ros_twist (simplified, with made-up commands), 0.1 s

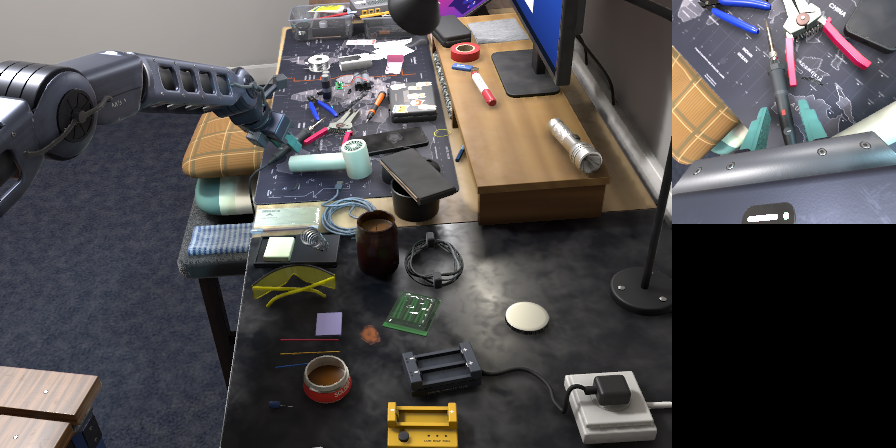R 353 1034 20, 24 54 -81, 91 -41 0, 40. Camera 797 -271 800, -21 78 -59, 98 20 -9

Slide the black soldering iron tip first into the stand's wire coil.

twist: {linear: {x: 0.000, y: 0.000, z: 0.000}, angular: {x: 0.00, y: 0.00, z: 0.00}}
gripper: {position: 0.040}
